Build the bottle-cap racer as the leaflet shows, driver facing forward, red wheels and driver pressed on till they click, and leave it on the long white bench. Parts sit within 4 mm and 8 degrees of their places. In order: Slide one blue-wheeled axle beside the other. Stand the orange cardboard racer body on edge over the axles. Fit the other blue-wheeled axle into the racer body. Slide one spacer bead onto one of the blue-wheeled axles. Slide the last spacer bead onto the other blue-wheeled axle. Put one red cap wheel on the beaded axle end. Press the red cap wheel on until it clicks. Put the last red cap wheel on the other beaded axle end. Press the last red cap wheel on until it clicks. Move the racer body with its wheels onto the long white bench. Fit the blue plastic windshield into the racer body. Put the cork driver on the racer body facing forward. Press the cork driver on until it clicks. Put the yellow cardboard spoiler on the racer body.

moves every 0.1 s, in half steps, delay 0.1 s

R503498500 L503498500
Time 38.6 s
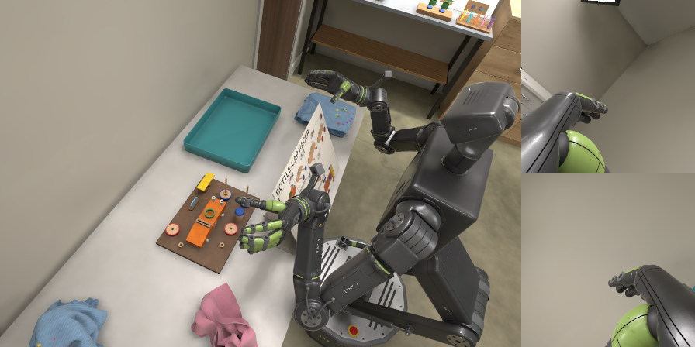C551 R566656465421487439442482579096t515488623i521606624m504606625r487607622l472604602e658731487 L507647340401486495490540591096t515512623i521394624m504394625r487393622l472396602e559723316

R503496500 L501494502
R500488500e500488500 L501486502e500488500
R500476500e502476499 L501476502e502476499
R503464500e502466499 L502466499e503466498
R503456500e497460500 L502456499e498460501
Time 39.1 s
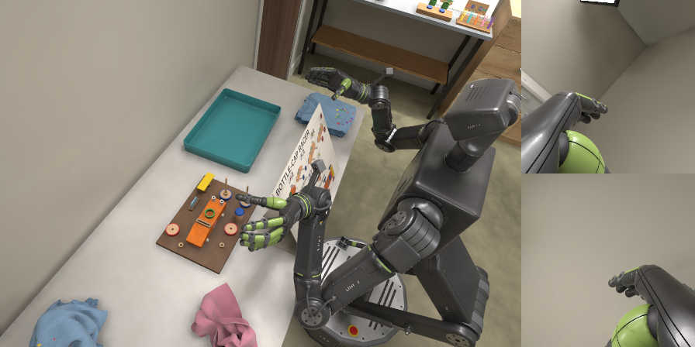C551 R565652465422487439442482579096t515488623i521606624m504606625r487607622l472604602e658728487 L507644340401486495490540591096t515512623i521394624m504394625r487393622l472396602e559720317

R503448500e491454505 L503446500e494454505
R501450502e492454503 L501448502e494454505
R501454502e498458501 L501456502e498458501
R502458499e500458500 L503458500e502460499
R502458499e500460500 L503456500e500460500
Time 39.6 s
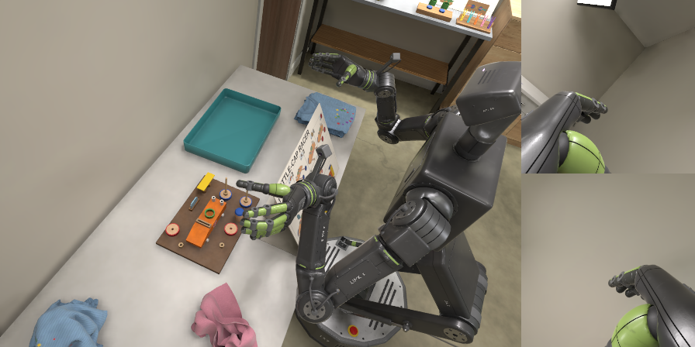C551 R565639465421487439442482579096t515488623i521606624m504606625r487607622l472604602e656716488 L507631340401486495490540591096t515512623i521394624m504394625r487393622l472396602e557709317

R503456500e500458500 L503456500e500458500
R503454500e500458500 L503456500e500458500
R503458500e502460499 L503458500e503460498
R503460500e502460499 L503458500e502460499
R503458500e500460500 L503456500e500460500
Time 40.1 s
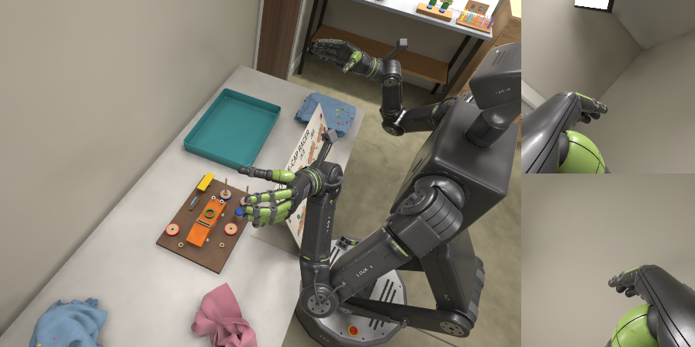C551 R565628465421487439442482579096t515488623i521606624m504606625r487607622l472604602e656704488 L507620340401486495490540591096t515512623i521394624m504394625r487393622l472396602e558697317

R503456500e500458500 L503456500e500460500
R503456500e500458500 L502456499e500458500
R503458500e502460499 L502458499e502460499
R504458499e500460500 L504458499e502460499
R503458498e500460500 L504458499e500460500
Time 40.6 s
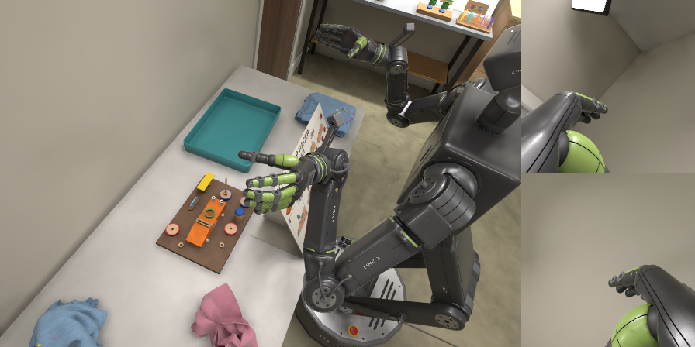C551 R565615465422487439442482579096t515488623i521606624m504606625r487607622l472604602e656691488 L507607340401486495490540591096t515512623i521394624m504394625r487393622l472396602e558684317

R503458500e500460500 L504458499e500460500
R503464500e506464498 L503462500e505462496
R503474500e512470493 L503474500e511468494
R504486499e509484495 L503486500e509482495
hold
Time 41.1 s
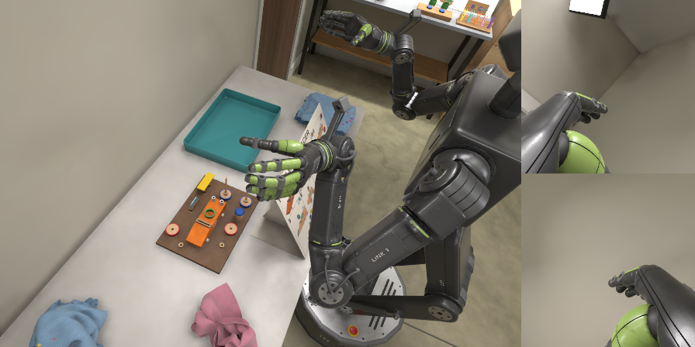C551 R565608465422487439442482579096t515488623i521606624m504606625r487607622l472604602e657683487 L507600340401486495490540591096t515512623i521394624m504394625r487393622l472396602e559676316

hold
hold
hold
hold
R500498497
R497502490508496497500
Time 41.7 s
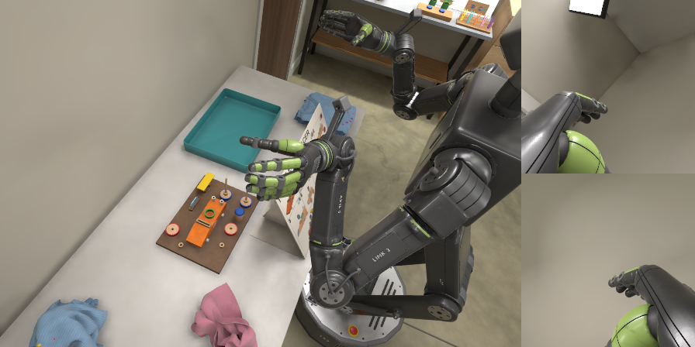C551 R565608465421487439442482579096t515488623i521606624m504606625r487607622l472604602e658683487 L507600340401486495490540591096t515512623i521394624m504394625r487393622l472396602e559675316

R490512475518490491500
R482526461529486485500e496468534
R477542452540480479500e495458542
R478558449550476473500
R485574456558474470500
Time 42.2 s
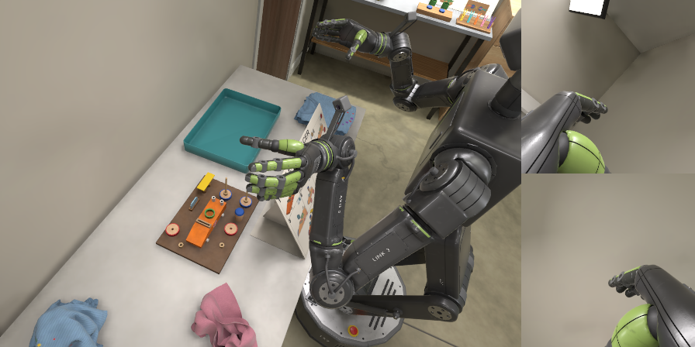C551 R561615457428509431431474568096t515488623i521606624m504606625r487607622l472604602e657676494 L507599340401486495490540591096t515512623i521394624m504394625r487393622l472396602e559675316

R496588472561472465500e515416562
R508598497562470462500e525406561
R521600524560472463500e535404554
R534594547554474462500e540408545
R544582562546476464500e546412535
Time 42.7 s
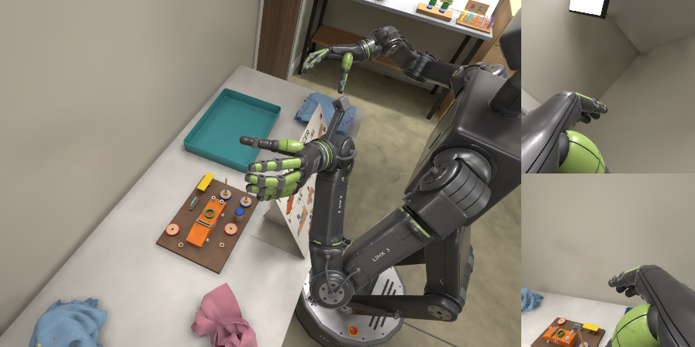C551 R563644454463571439407475527096t515488623i521606624m504606625r487607622l472604602e665649512 L507600340401486495490540591096t515512623i521394624m504394625r487393622l472396602e559675316

R551566572535480467500e547422524
R554550575526484472500e551434516
R552534569518488478500e549446510
R546524555513492485500e542458505
R536514540509494488500e532472502
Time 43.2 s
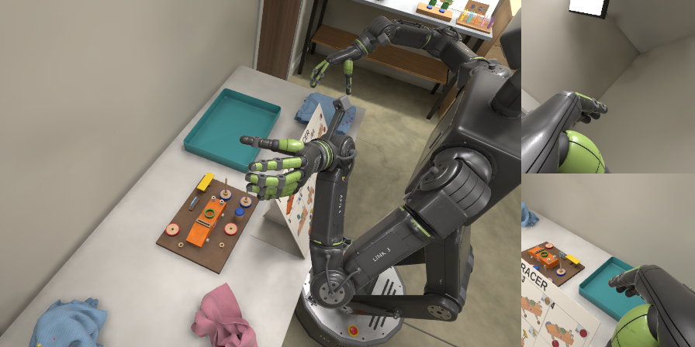C551 R576660472491589456401494509096t515488623i521606624m504606625r487607622l472604602e676634515 L507599340401486495490540591096t515512623i521394624m504394625r487393622l472396602e559675316

R524506527504496492500e518480501
R511502511e507492499
hold
R502498499
hold
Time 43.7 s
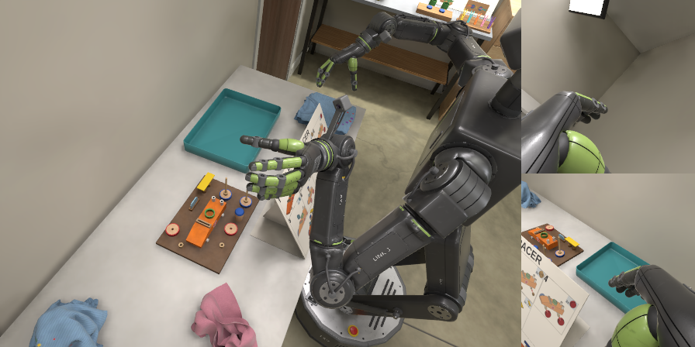C551 R582662479498591459400500506096t515488623i521606624m504606625r487607622l472604602e681630515 L507599340401486495490540591096t515512623i521394624m504394625r487393622l472396602e559675316

hold
hold
hold
R503496498
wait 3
B501502501
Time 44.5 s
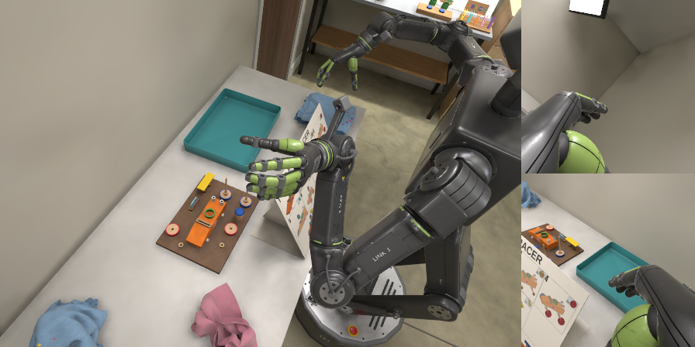C551 R582662479498591459400500506096t515488623i521606624m504606625r487607622l472604602e681630515 L507599340401486495490540591096t515512623i521394624m504394625r487393622l472396602e559675316

B505509503
B510518505
B516527508
B521536511
B525544514
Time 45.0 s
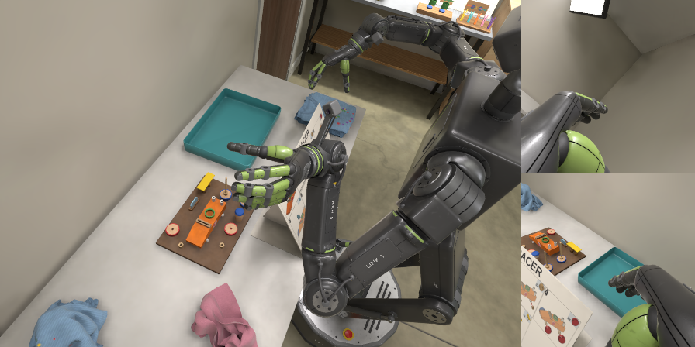C551 R569662471499591459400500503096t515488623i521606624m504606625r487607622l472604602e665630510 L497599331401486492487540591096t515512623i521394624m504394625r487393622l472396602e549675308

B527550516
B530554517
B532556517
B532557518
B531557518
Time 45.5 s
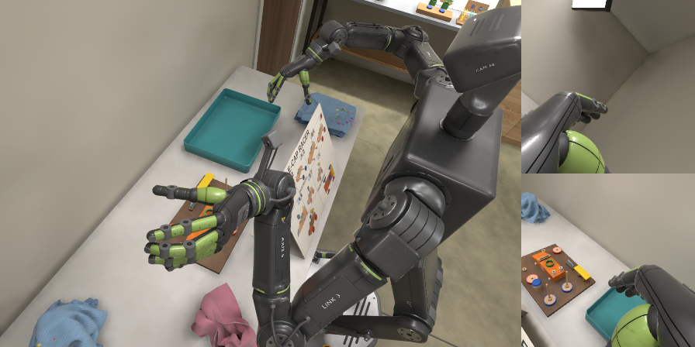C551 R537662452501591459400500498096t515488623i521606624m504606625r487607622l472604602e636630498 L473599308402486487482541590096t515512623i521394624m504394625r487393622l472396602e530675291

B531555517
B529551516
B526546515
B522540513
L509494504 B518532510
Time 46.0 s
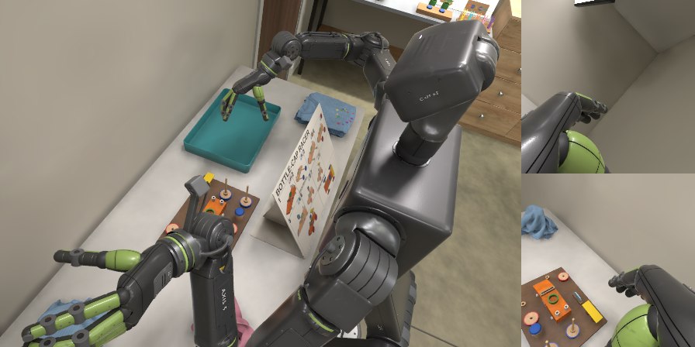C551 R502662427504591459400501491096t515488623i521606624m504606625r487607622l472604602e595630479 L448600279403486480476540588096t515512623i521394624m504394625r487393622l472396602e504675264

B513523507
B507513504
hold
hold
hold
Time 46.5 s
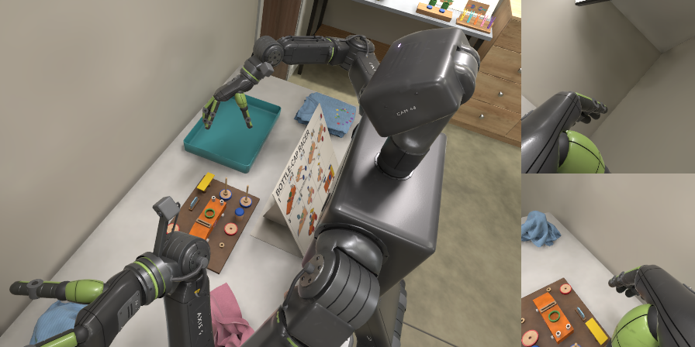C551 R496662422505591459401500489096t515488623i521606624m504606625r487607622l472604602e588630474 L444599273403486479475540588096t515512623i521394624m504394625r487393622l472396602e499675258

R499498498
hold
hold
hold
hold
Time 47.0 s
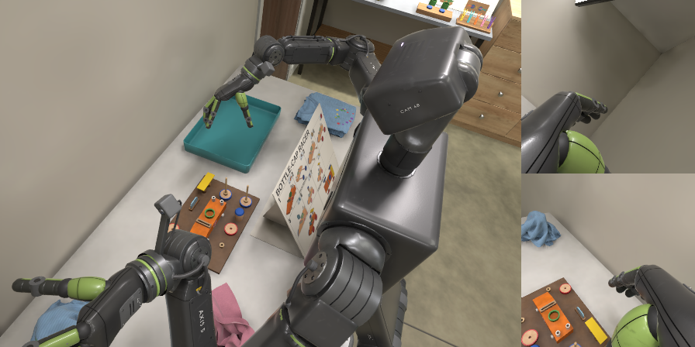C551 R495662422505591459401501489096t515488623i521606624m504606625r487607622l472604602e587630474 L444599273403486479475540588096t515512623i521394624m504394625r487393622l472396602e499675258

hold
hold
hold
Ri499500500m500490500r500497501
Ri497500500m500466493r500476499l501488505
Ri495500500m501445471r501442481l504457504
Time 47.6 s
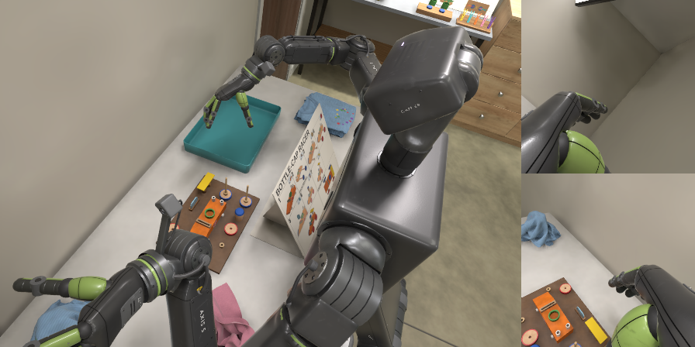C551 R496662422505591459401500490096t515488623i521606624m504600625r487605622l472604602e587630474 L444599273403486479475540588096t515512623i521394624m504394625r487393622l472396602e499675258

Ri495500500m502451457r502440455l507437480
Rm502473462r503462450l506450456
Rm501492480l503478458
Rm501497492r501499489l500498476
Rm500500494r500500498l500501494
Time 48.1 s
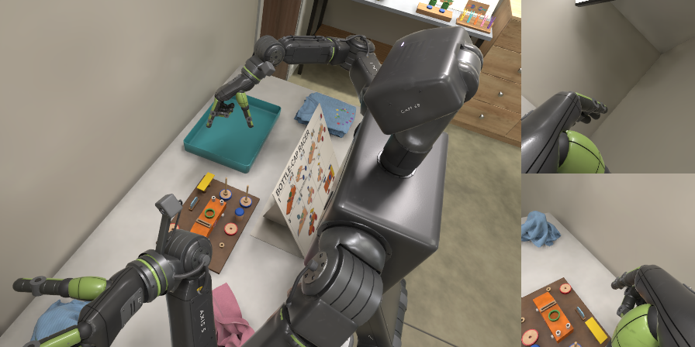C551 R496662422505591459401500490072t515488623i515605624m506544579r490540571l479538565e587630474 L444599273403486479475540588096t515512623i521394624m504394625r487393622l472396602e499675258

Rr500501496l500501496
hold
Rr500500498
Rr500500499
hold
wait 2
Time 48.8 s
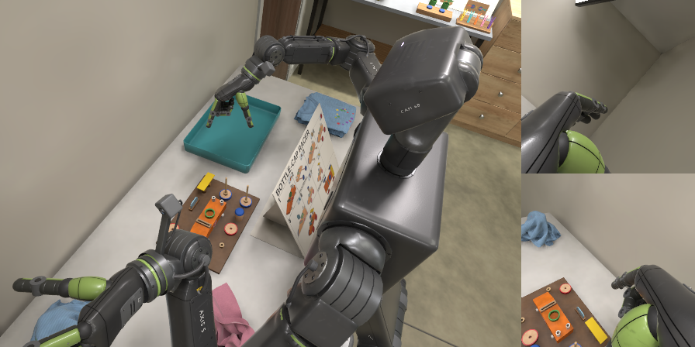C551 R496662422505591459401500490072t515488623i515605624m506544574r490540567l478539560e587630474 L444599273403486479475540588096t515512623i521394624m504394625r487393622l472396602e499675258

R502522487t500504501i500492501 L487514509492502486500
R504548475t500512502i500483502 L470530521486506471500
R504574470t500511501i500484501 L466536526484508467500
R504590470t500513500i500487500 L469538526483508468500e501494490
R503600473t500510500i500488500 L472538527480508468500e500492488
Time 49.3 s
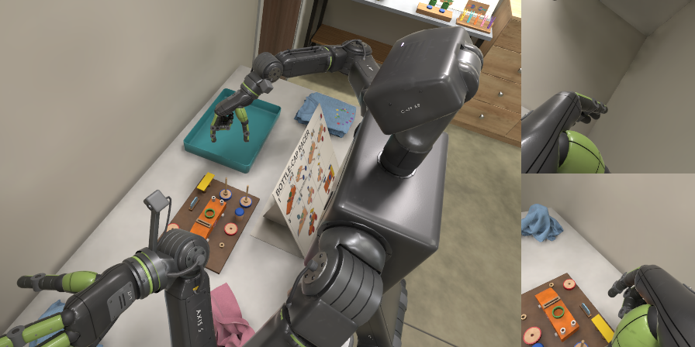C551 R496674417505591459401501489052t515499625i515589625m506544574r490540567l478539560e586633474 L438606278401503484488553584096t515512623i521394624m504394625r487393622l472396602e499675258

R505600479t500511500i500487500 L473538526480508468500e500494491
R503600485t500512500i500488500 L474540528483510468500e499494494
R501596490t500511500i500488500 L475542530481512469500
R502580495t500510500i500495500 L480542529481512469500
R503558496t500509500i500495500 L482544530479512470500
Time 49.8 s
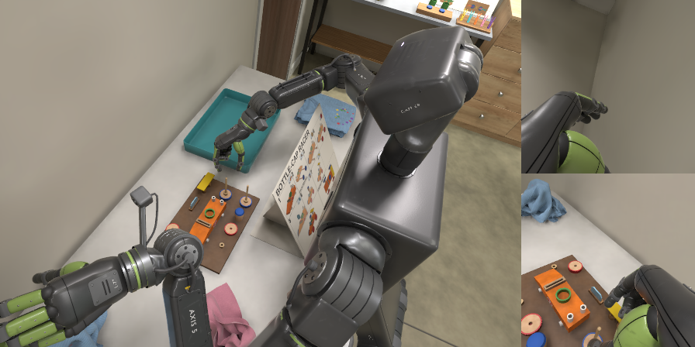C551 R496704413505591459401501489024t515517625i515570625m506544574r490540567l478539560e584645471 L429621287406532490516569571096t515512623i521394624m504394625r487393622l472396602e499673255

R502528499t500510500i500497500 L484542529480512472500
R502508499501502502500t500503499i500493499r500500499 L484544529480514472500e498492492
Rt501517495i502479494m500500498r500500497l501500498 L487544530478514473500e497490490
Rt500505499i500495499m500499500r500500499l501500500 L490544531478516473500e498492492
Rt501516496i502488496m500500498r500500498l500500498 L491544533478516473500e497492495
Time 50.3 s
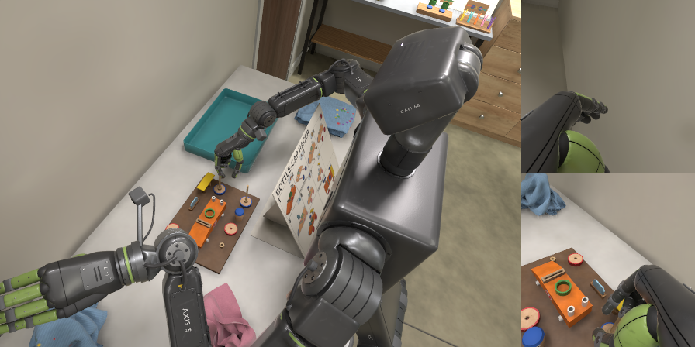C551 R497708412504591460401500490003t516531622i516556623m506544573r490540565l479539559e584647471 L426633295415552492540574554096t515512623i521394624m504394625r487393622l472396602e499672254

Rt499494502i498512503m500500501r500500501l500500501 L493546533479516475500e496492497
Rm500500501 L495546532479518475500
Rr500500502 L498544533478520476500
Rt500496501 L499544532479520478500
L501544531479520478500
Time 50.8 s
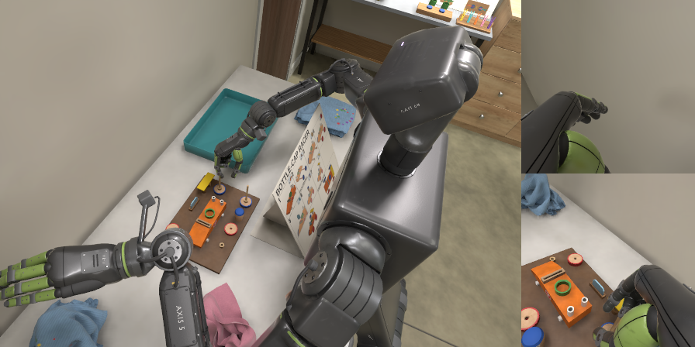C551 R496708413504591460401500490011t515528624i515565625m506543574r490540566l479539559e584647471 L424647305428569492564571530096t515512623i521394624m504394625r487393622l472396602e498670253

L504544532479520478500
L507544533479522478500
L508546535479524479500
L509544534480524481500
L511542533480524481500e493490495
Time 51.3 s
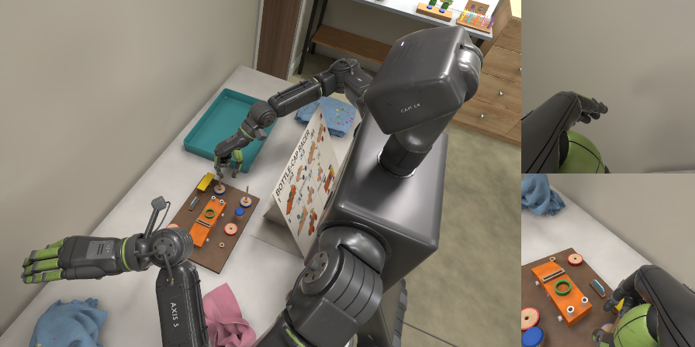C551 R496708413504591460401500490012t515527624i515566625m506543574r490540566l479539559e584647471 L426662315443581490582557498096t515512623i521394624m504394625r487393622l472396602e497669253

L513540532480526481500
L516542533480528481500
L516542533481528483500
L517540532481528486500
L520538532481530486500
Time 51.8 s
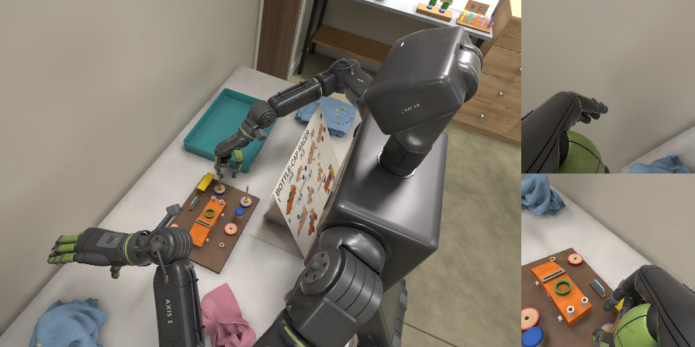C551 R496708413504591460401500490012t515527624i515566625m506543574r490540566l479539559e584647471 L430674324454588486585540466096t515512623i521394624m504394625r487393622l472396602e496667252

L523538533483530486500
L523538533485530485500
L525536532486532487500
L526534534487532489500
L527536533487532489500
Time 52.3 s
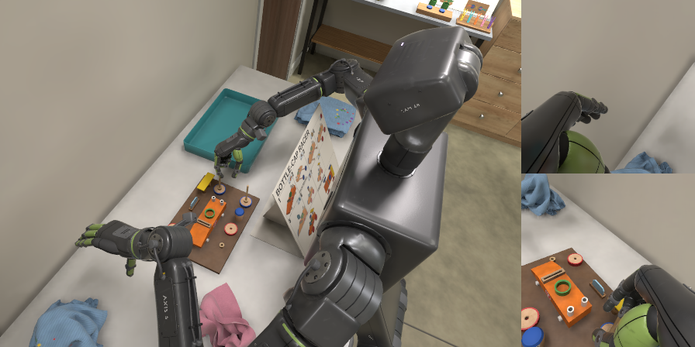C551 R496708413504591460401500490012t515527624i515566625m506543574r490540566l479539559e584647471 L436684332460590485576524440096t515512623i521394624m504394625r487393622l472396602e495666253

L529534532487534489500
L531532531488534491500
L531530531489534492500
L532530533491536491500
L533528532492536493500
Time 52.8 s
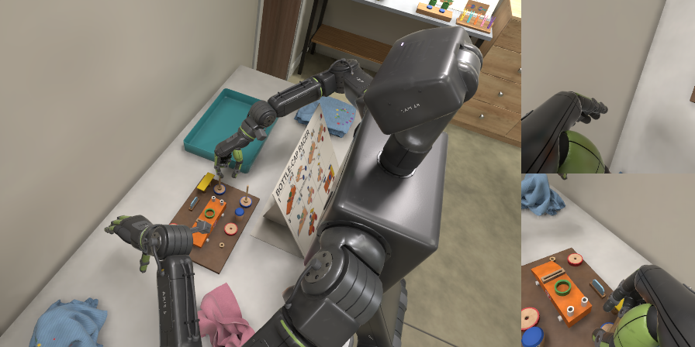C551 R497708413504591460401500490012t515527624i515566625m506543574r490540566l479539559e584647471 L444693341463592486555510417096t515512623i521394624m504394625r487393622l472396602e493666254

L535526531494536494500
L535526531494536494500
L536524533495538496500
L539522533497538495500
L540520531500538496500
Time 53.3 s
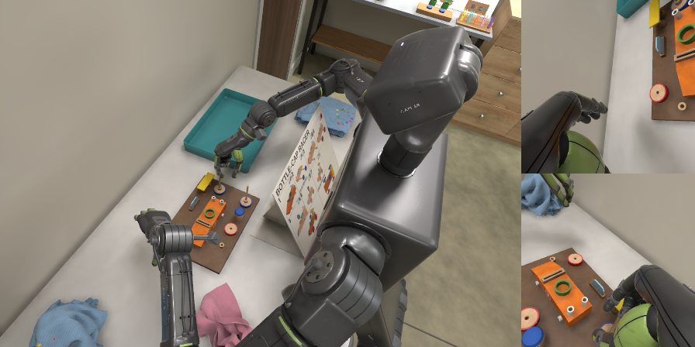C551 R497708413504591460401500490012t515527624i515566625m506543574r490540566l479539559e584647471 L454701350464593494522502403096t515512623i521394624m504394625r487393622l472396602e492666256

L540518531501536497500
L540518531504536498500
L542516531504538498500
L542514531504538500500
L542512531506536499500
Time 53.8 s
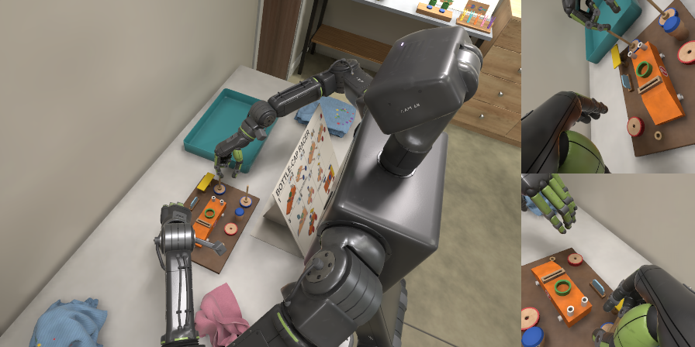C551 R497708413504591460401500490012t515527624i515566625m506543574r490540566l479539559e584647471 L465706360466594507487503401096t515512623i521394624m504394625r487393622l472396602e491667259

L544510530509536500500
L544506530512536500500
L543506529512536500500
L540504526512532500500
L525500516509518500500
